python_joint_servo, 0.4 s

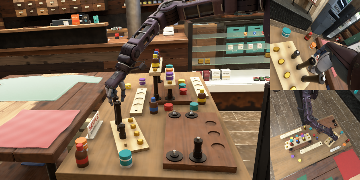R joints 83 64 -115 77 85 -23 13, 548 -388 143, 0 0 -100, 99 11 0, 23, tips 12 15 104, 13 65 105, 6 36 62, -8 33 56, -18 33 50. Torso joints 776. Base. Camera 916 335 477, -50 -80 -34, -83 55 -7
arm.servo_j([1.443, 1.115, -1.999, 1.336, 1.479, -0.395, 0.235])
arm.gripper.move(0.023)
arm.move_thumb(0.012, 0.015, 0.104)
arm.move_index(0.013, 0.065, 0.105)
arm.move_middle(0.006, 0.036, 0.062)
arm.move_ring(-0.008, 0.033, 0.056)
arm.move_little(-0.018, 0.033, 0.050)
torso.move(0.776)
base.move(0.000, 0.000, 0.000)

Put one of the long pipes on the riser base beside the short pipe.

arm.servo_j([1.424, 1.106, -1.997, 1.320, 1.485, -0.379, 0.229])
arm.gripper.move(0.016)
arm.move_thumb(0.012, 0.019, 0.104)
arm.move_index(0.013, 0.057, 0.105)
arm.move_little(-0.018, 0.034, 0.049)
